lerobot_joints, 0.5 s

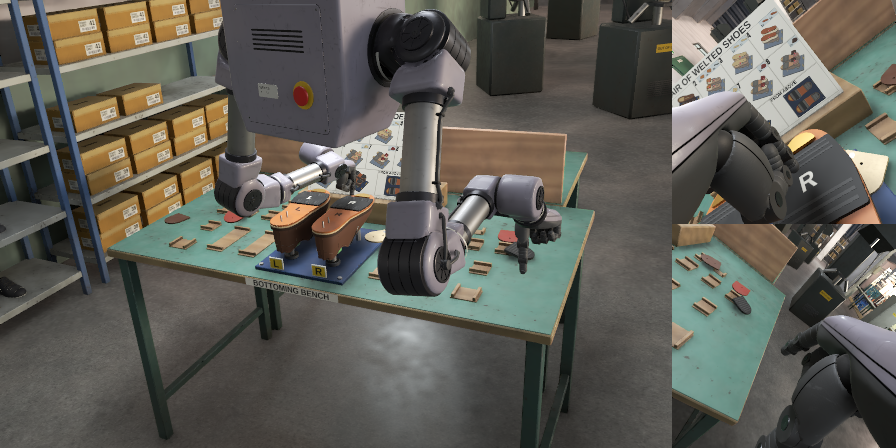R joints -38 15 135 10 -51 0, 307 -288 220, 16 0 -99, 97 18 15, 71, tips 16 -12 123, 26 105 125, 5 44 74, -11 40 66, -27 38 59. L joints -9 11 101 -8 -42 25, 476 365 170, 25 6 -97, -94 -24 -26, 0, tips 21 -44 80, 20 -47 124, 5 -44 75, -11 -40 66, -27 -38 60. Torso joints 662. Base. Camera -834 -813 837, 66 63 -40, 66 -74 -7
{"right_j1.pos": -37.7, "right_j2.pos": 14.6, "right_j3.pos": 135.0, "right_j4.pos": 10.0, "right_j5.pos": -50.5, "right_j6.pos": -0.2, "right_grip.pos": 74, "right_thumb_x.pos": 15.6, "right_thumb_y.pos": -12.1, "right_thumb_z.pos": 122.7, "right_index_x.pos": 25.8, "right_index_y.pos": 104.6, "right_index_z.pos": 124.7, "right_middle_x.pos": 5.0, "right_middle_y.pos": 43.7, "right_middle_z.pos": 73.8, "right_ring_x.pos": -11.3, "right_ring_y.pos": 40.2, "right_ring_z.pos": 65.6, "right_little_x.pos": -27.0, "right_little_y.pos": 37.6, "right_little_z.pos": 59.1, "left_j1.pos": -9.4, "left_j2.pos": 11.0, "left_j3.pos": 100.6, "left_j4.pos": -8.3, "left_j5.pos": -41.7, "left_j6.pos": 24.8, "left_grip.pos": 0, "left_thumb_x.pos": 21.0, "left_thumb_y.pos": -44.1, "left_thumb_z.pos": 80.5, "left_index_x.pos": 20.4, "left_index_y.pos": -47.2, "left_index_z.pos": 124.2, "left_middle_x.pos": 5.0, "left_middle_y.pos": -43.8, "left_middle_z.pos": 74.6, "left_ring_x.pos": -11.3, "left_ring_y.pos": -40.0, "left_ring_z.pos": 65.8, "left_little_x.pos": -27.0, "left_little_y.pos": -37.7, "left_little_z.pos": 59.8, "t1.pos": 662.5, "forward.pos": 0.0, "left.pos": 0.0, "turn_left.pos": 0.0}

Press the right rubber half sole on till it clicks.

{"right_j1.pos": -37.7, "right_j2.pos": 14.6, "right_j3.pos": 135.0, "right_j4.pos": 10.0, "right_j5.pos": -50.5, "right_j6.pos": -0.2, "right_grip.pos": 74, "right_thumb_x.pos": 15.7, "right_thumb_y.pos": -12.1, "right_thumb_z.pos": 122.7, "right_index_x.pos": 25.8, "right_index_y.pos": 104.5, "right_index_z.pos": 124.8, "right_middle_x.pos": 5.0, "right_middle_y.pos": 43.7, "right_middle_z.pos": 74.0, "right_ring_x.pos": -11.4, "right_ring_y.pos": 40.2, "right_ring_z.pos": 65.8, "right_little_x.pos": -27.1, "right_little_y.pos": 37.4, "right_little_z.pos": 59.1, "left_j1.pos": -9.3, "left_j2.pos": 10.5, "left_j3.pos": 97.9, "left_j4.pos": -9.1, "left_j5.pos": -39.1, "left_j6.pos": 25.3, "left_grip.pos": 0, "left_thumb_x.pos": 21.5, "left_thumb_y.pos": -43.9, "left_thumb_z.pos": 79.9, "left_index_x.pos": 20.2, "left_index_y.pos": -47.3, "left_index_z.pos": 124.2, "left_middle_x.pos": 5.0, "left_middle_y.pos": -43.8, "left_middle_z.pos": 74.5, "left_ring_x.pos": -11.2, "left_ring_y.pos": -40.1, "left_ring_z.pos": 65.6, "left_little_x.pos": -27.0, "left_little_y.pos": -37.7, "left_little_z.pos": 59.7, "t1.pos": 662.5, "forward.pos": 0.0, "left.pos": 0.0, "turn_left.pos": 0.0}
